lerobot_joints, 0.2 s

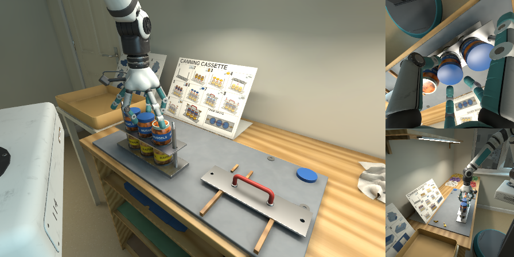R joints -45 21 120 0 38 21, 373 320 990, 0 0 -100, 91 41 0, 67, tips 0 -41 147, 111 -36 130, 24 34 147, -24 34 147, -109 -35 133. Torso joints 753. Base. Camera 227 -247 1252, 43 76 -48, 87 -49 -1
{"j1.pos": -45.4, "j2.pos": 21.2, "j3.pos": 120.3, "j4.pos": 0.4, "j5.pos": 38.5, "j6.pos": 20.6, "grip.pos": 42, "thumb_x.pos": 0.0, "thumb_y.pos": -41.1, "thumb_z.pos": 147.0, "index_x.pos": 111.4, "index_y.pos": -36.2, "index_z.pos": 130.3, "middle_x.pos": 24.2, "middle_y.pos": 33.9, "middle_z.pos": 146.9, "ring_x.pos": -24.1, "ring_y.pos": 33.7, "ring_z.pos": 146.7, "little_x.pos": -108.7, "little_y.pos": -35.2, "little_z.pos": 132.7, "t1.pos": 753.2, "forward.pos": 0.0, "left.pos": 0.0, "turn_left.pos": 0.0}

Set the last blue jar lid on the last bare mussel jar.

{"j1.pos": -43.3, "j2.pos": 19.2, "j3.pos": 120.1, "j4.pos": 0.4, "j5.pos": 40.7, "j6.pos": 18.5, "grip.pos": 42, "thumb_x.pos": 0.0, "thumb_y.pos": -41.2, "thumb_z.pos": 146.9, "index_x.pos": 111.9, "index_y.pos": -35.9, "index_z.pos": 129.6, "middle_x.pos": 24.2, "middle_y.pos": 34.0, "middle_z.pos": 146.9, "ring_x.pos": -24.8, "ring_y.pos": 34.2, "ring_z.pos": 146.6, "little_x.pos": -112.3, "little_y.pos": -36.1, "little_z.pos": 129.2, "t1.pos": 753.3, "forward.pos": 0.0, "left.pos": 0.0, "turn_left.pos": 0.0}
